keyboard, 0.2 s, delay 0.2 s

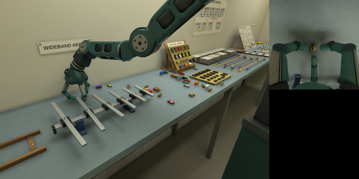R -260 355 626, 0 100 0, 99 0 17, 34, tips 0 -25 137, 22 13 137, -21 12 137. Base. Camera 368, 0 44 90, 100 0 0

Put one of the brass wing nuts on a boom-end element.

> f3
